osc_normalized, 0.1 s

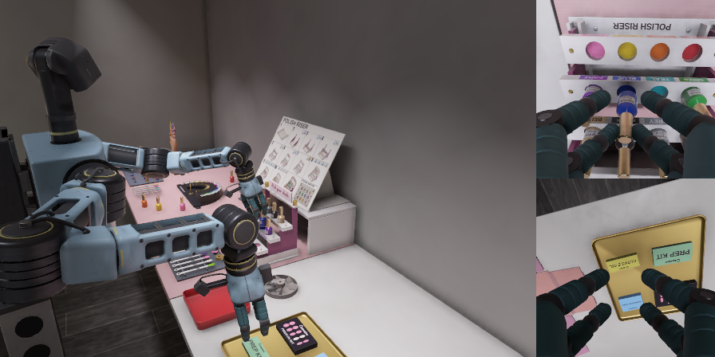R 265 -505 940, 12 -4 -99, 34 94 0, 28, tips 19 -22 131, 19 22 131, -19 22 131, -19 -22 131. L 588 -25 916, 25 -5 -97, 12 99 -2, 26, tips 18 21 131, 19 -21 131, -19 -13 132, -19 13 132. Base. Camera -46 -1023 1458, 53 78 -33, 82 -57 -1

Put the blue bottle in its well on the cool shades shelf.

[0.000, 0.000, 0.000, 0.000, 0.000, 0.000, 0.50, 0.000, 0.000, 0.000, 0.000, 0.000, 0.000, 0.000, 0.000, 0.000, 0.000, 0.000, 0.000, -0.001, 0.000, -0.021, 0.000, 0.000, 0.000, 0.53, 0.000, 0.000, 0.000, 0.000, 0.000, 0.000, 0.000, 0.000, 0.000, 0.000, 0.000, 0.000, 0.000, 0.000, 0.000]
